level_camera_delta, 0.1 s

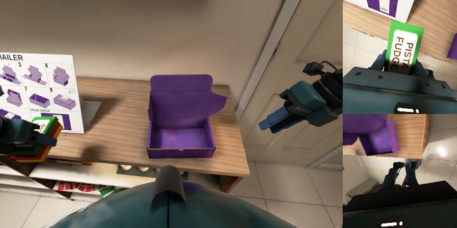R 248 308 237, -43 90 7, 90 42 6, 30. L -364 365 227, 0 94 34, 100 -1 1, 62. Base. Head -1 48. Camera 525, 0 74 67, 100 0 0

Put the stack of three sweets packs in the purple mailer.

R498499504496502502500 L507501500500500500490 E499500
